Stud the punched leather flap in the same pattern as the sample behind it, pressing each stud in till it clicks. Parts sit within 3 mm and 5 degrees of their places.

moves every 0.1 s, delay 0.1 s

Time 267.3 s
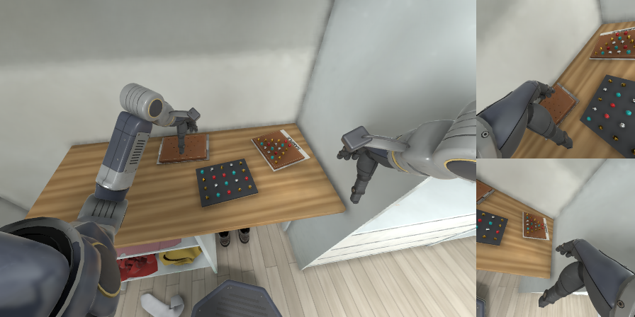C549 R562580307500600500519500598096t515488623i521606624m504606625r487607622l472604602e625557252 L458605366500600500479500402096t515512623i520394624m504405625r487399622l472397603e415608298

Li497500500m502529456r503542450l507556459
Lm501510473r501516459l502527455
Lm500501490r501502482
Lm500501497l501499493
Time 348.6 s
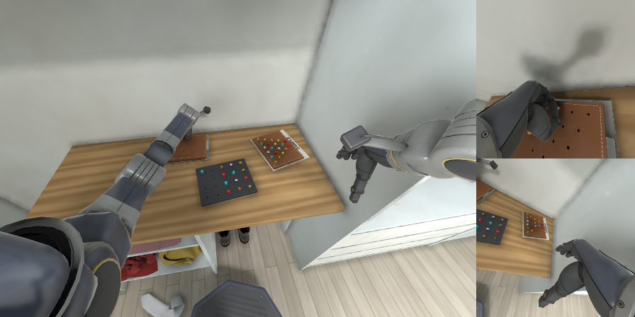C549 R562580308500600500519500598096t515488623i521606624m504606625r487607622l472604602e624557252 L439649416500600501565501424000t517459603i520448604m506457566r490460561l479460555e438594319

L501481496500501500500t500512504l500500502
L502476492500503500500t500505501m500500502r500500502
L506476485500506500500m500500504r500500502
L510476477500509500500l500500502
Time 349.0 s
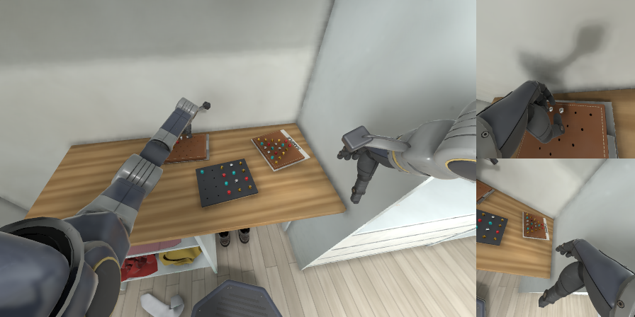C549 R562580307500600500519500598096t515488623i521606624m504606625r487607622l472604602e624556252 L440641414500600500563500422011t517471606i518434608m506457572r490459565l478461557e433596316

L513479469500513500500
L516484464500516500500r500501501
L517489461499518500500
L518493460499518500500e486519476
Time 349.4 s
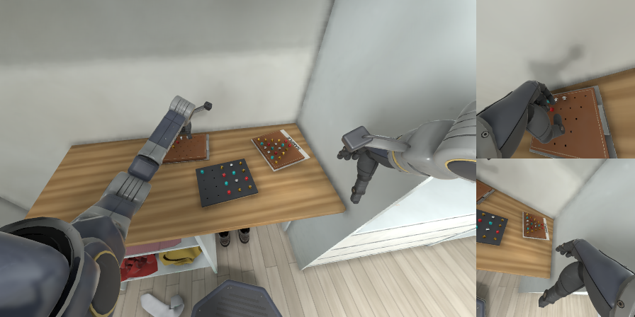C549 R562580307500600500519500598096t515488623i521606624m504606625r487607622l472604602e625557252 L445634402500600501548501412011t518472606i518434608m506457574r490459566l478461559e427604308

L518497460499518500500e488518475
L518501460499518499500e492519474
L519506460499518499500e495520473
L518509461499518500500e497520471
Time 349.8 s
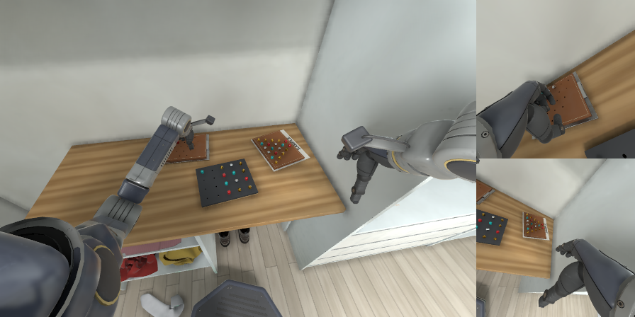C549 R562580307500600500519500598096t515488623i521606624m504606625r487607622l472604602e625557252 L454632383500600501519501402011t518472606i518434608m506457575r490460566l478461559e421615294

L517513463500517500500e500519470
L516518466500515500500
L512522473499512500500
L508522482499508500500
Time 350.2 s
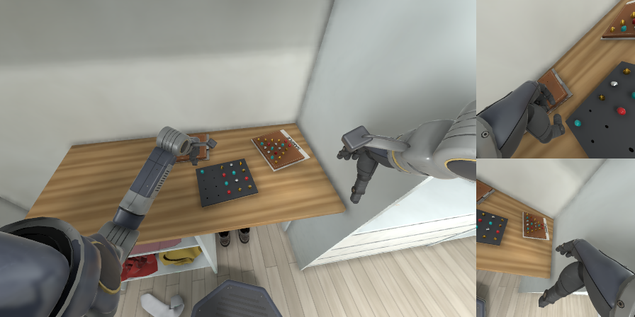C549 R562580307500600500519500598096t515488623i521606624m504606625r487607622l472604602e625557252 L461639367500600501495501400011t518472606i518434608m506457575r490460566l478461559e422624280

L504518490500504499500
L501513496500502500500
L500507499
L500502499
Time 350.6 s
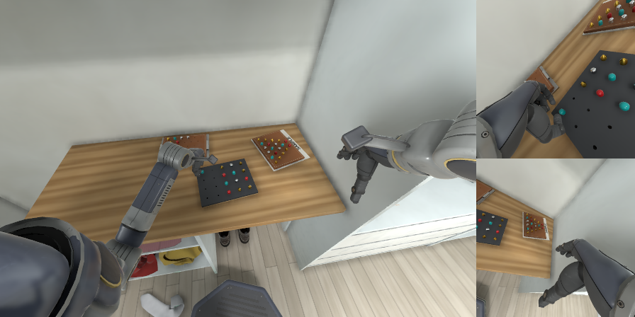C549 R562580308500600500519500598096t515488623i521606624m504606625r487607622l472604602e624557252 L462646364500600501489500401011t518472606i518434608m506457575r490460566l478461559e424626275

hold
hold
hold
L500508499
L500516500t500496500i500504500
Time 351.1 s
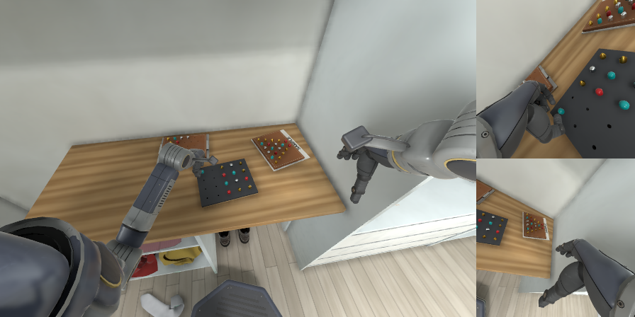C549 R562580307500600500519500598096t515488623i521606624m504606625r487607622l472604602e625557252 L463647364500600501489500401011t518472606i518434608m506457575r490460566l478461559e424626275

L499514500t500495500i500505500
L499508499
Li501505500
L500501499t500499500i501505500
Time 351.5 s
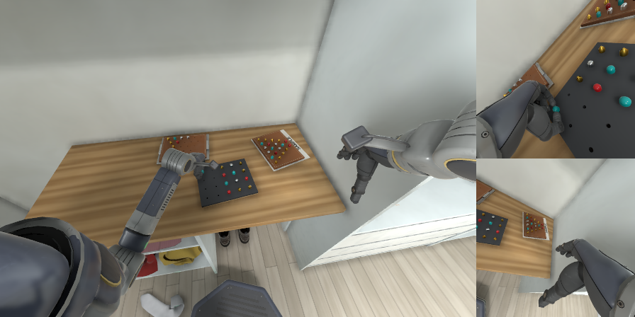C549 R562580307500600500519500598096t515488623i521606624m504606625r487607622l472604602e624557252 L462652364500600501489501401004t518467606i518438607m506457575r490460566l478461559e426628272

L500501499t500499500
Lt500501499i500501499
L500497499t501496498i501504498m500500498r500499498l501500499
L500492499t501492496i501507496m500500497r500500497l501500497
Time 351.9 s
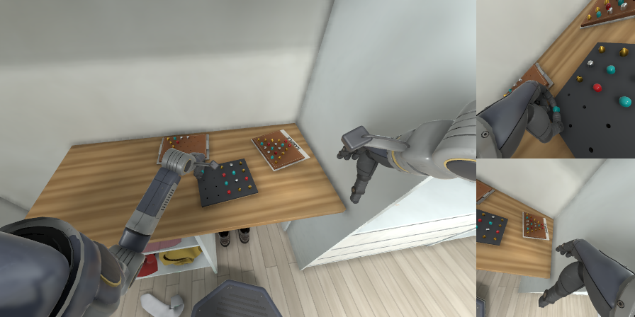C549 R562580308500600500519500598096t515488623i521606624m504606625r487607622l472604602e624557252 L463652364500600500489500401003t517467606i519442607m506457574r490460566l478461559e426628272

L498485501m500500497r500500497
L496480504500499499500t500495498i500505498m500500497r500500497l501500497e490491514
L493477511500498499500t500497499i500504499m500500497r500500497
L488475519500497500500i501504499m500500497r500500497l501499498
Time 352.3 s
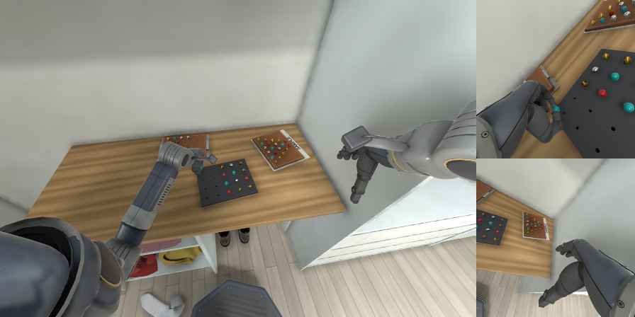C549 R562580308500600500519500598096t515488623i521606624m504606625r487607622l472604602e625557252 L461644366500600500490500400001t518466606i518442607m507457570r490460562l479461555e422624278

L482477528500496500500m500500497r500500497l500500498
L477481536500495500500t501495498i501505498m500500497l500500498
L475486539500494500500m500500497r500499497l500500498
L474491541500494500500m500500497l500499498
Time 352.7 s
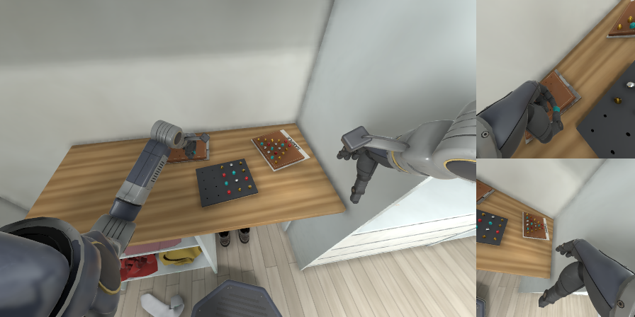C549 R562580307500600500519500598096t515488623i521606624m504606625r487607622l472604602e625557252 L452635382500600500498500400001t518466606i519443608m507457566r490460559l479460553e418615291

L473497542501494500500t501493497i501506497r500499498
L474502541501494500500t501492497i501507497m500499498r500499499l500499499e498478524
L475508538501494500500t501491496i502508496r500499499l500499499
L478514534501495500500t501490496i502509495m500499499
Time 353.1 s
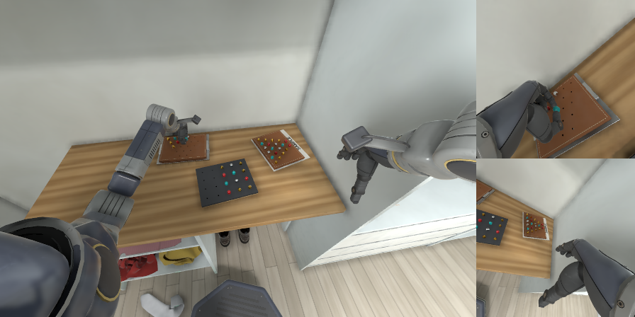C549 R562580307500600500519500598096t515488623i521606624m504606625r487607622l472604602e625557252 L441636400501600499507499400001t518465606i519443608m507456563r490459557l478459551e418605303

L484519525501496500500t501489495i502511494r499499499
L489520515
L494518507501499501500r500499499
L497513502t501491496i500509495
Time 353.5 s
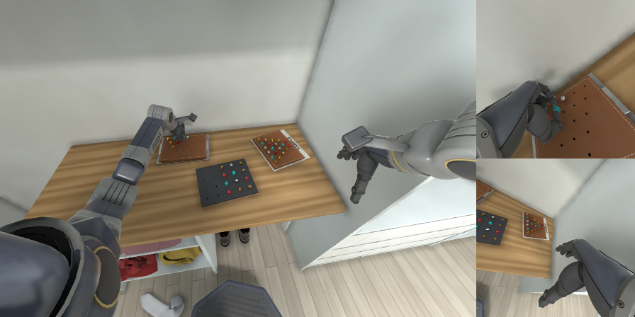C549 R562580307500600500519500598096t515488623i521606624m504606625r487607622l472604602e625557252 L436644409501600500511499401001t517465606i520443608m507455563r490458556l478458551e421602307

L499507499t501492496i500508495
Lt501496498i500505497m500499499
hold
hold
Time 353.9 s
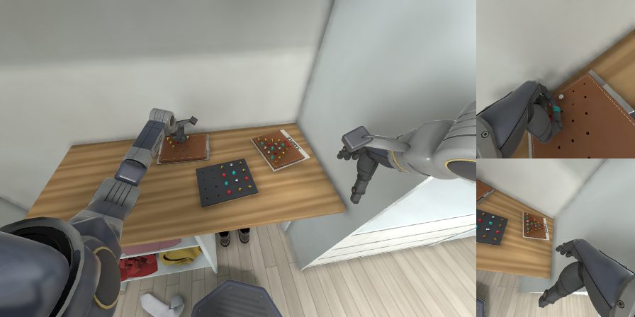C549 R562580307500600500519500598096t515488623i521606624m504606625r487607622l472604602e625557252 L436646409500600500511500401002t518466606i519443608m507455562r490457556l478458551e421603306

hold
L500503500
L500507500
L500508500
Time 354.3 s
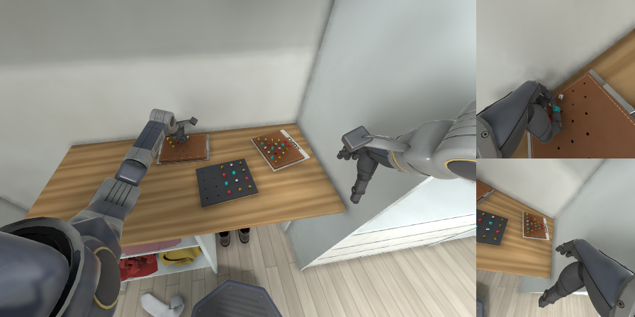C549 R562580307500600500519500598096t515488623i521606624m504606625r487607622l472604602e625557252 L436648409500600500511500401002t518466606i519443608m507454562r490457556l478458551e422603306

L500506499
L500504499
L500503499
hold
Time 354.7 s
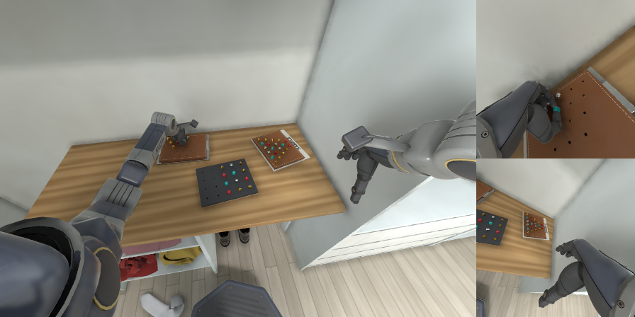C549 R562580307500600500519500598096t515488623i521606624m504606625r487607622l472604602e625557252 L436650409500600500511500401002t518466606i519443608m507454562r490457556l478458551e422604306

hold
hold
Lt500498499i500502499
Lt500499500i500501500
Lt500502500i500498500
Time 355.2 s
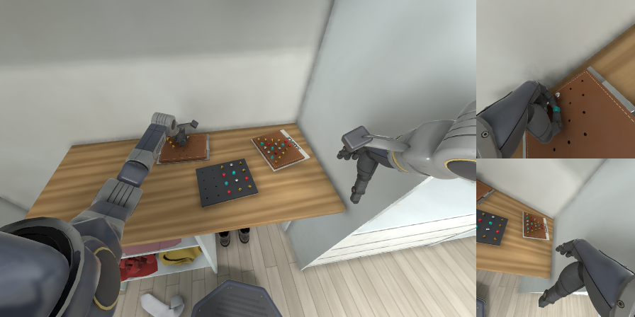C549 R562580307500600500519500598096t515488623i521606624m504606625r487607622l472604602e625557252 L436651409500600500511500401003t517466606i518443608m507454562r490457556l478458551e422604306

Lt500503500i500497500
hold
Li500499500
L500497499t500499500
